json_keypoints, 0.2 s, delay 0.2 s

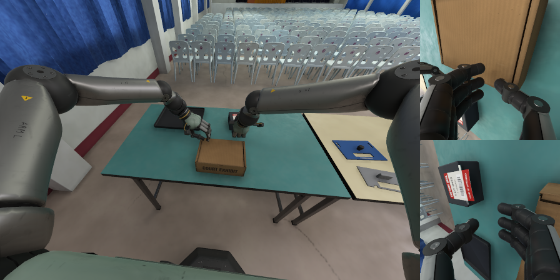R 716 -81 136, 61 4 -79, -79 -6 -61, 28, tips 0 -26 144, 23 20 146, 0 20 146, -23 20 146. L 638 86 130, -1 -55 -83, 2 83 -55, 14, tips 0 16 143, 23 -16 146, 0 -16 146, -23 -16 146. Base. Head 6 46. Camera 137 9 630, 69 7 -72, 10 -99 0
{"right": {"points": [643.0, -86.0, 230.6, 735.0, -79.8, 150.1, 697.2, -82.5, 120.9], "thumb": [0.0, -25.9, 144.2], "index": [23.0, 19.9, 145.9], "middle": [0.0, 19.6, 146.0], "ring": [-23.0, 19.6, 145.9]}, "left": {"points": [639.0, 152.2, 230.1, 638.4, 99.8, 120.8, 637.7, 71.6, 139.6], "thumb": [0.0, 15.5, 143.2], "index": [23.0, -16.3, 145.7], "middle": [0.0, -16.0, 145.9], "ring": [-23.0, -16.0, 146.0]}, "base": [0.0, 0.0, 0.000], "head": [0.101, 0.797]}

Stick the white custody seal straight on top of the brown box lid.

{"right": {"points": [711.1, -118.3, 213.4, 809.0, -108.5, 141.9, 780.8, -111.5, 114.0], "thumb": [0.0, -22.5, 145.1], "index": [23.0, 21.1, 147.1], "middle": [0.0, 20.7, 147.0], "ring": [-23.0, 20.9, 147.2]}, "left": {"points": [641.1, 143.7, 218.2, 640.3, 97.1, 105.8, 639.5, 63.6, 126.7], "thumb": [0.0, 19.5, 144.9], "index": [23.0, -17.7, 147.0], "middle": [0.0, -17.8, 146.9], "ring": [-23.0, -17.6, 147.0]}, "head": [0.098, 0.797]}
